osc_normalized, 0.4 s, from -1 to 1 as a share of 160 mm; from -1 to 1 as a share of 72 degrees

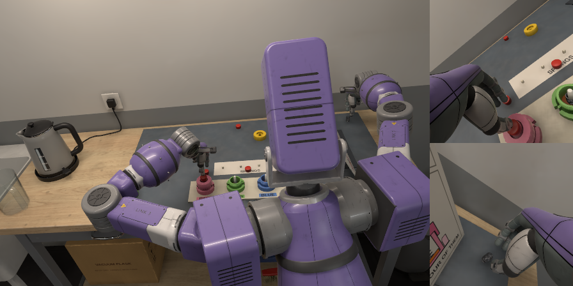R 691 -502 68, 0 -1 -100, 94 -35 0, 24, tips 15 27 124, 24 66 126, 6 66 125, -10 40 66. L 514 173 100, -1 0 -100, -95 31 1, 28, tips 15 -25 125, 24 -68 125, 6 -68 126, -10 -40 66. Base. Camera -369 233 855, 80 -10 -59, -22 -97 -12

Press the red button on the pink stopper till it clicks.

[0.000, 0.000, 0.000, 0.000, 0.000, 0.000, 0.48, 0.000, 0.000, 0.000, 0.000, 0.000, 0.000, 0.000, 0.000, 0.000, 0.000, 0.000, 0.000, 0.001, -0.001, -0.064, 0.000, 0.000, 0.000, 0.42, 0.000, 0.000, 0.000, 0.000, 0.000, 0.000, 0.000, 0.000, 0.000, 0.000, 0.000, 0.000, 0.000, 0.000, 0.000]
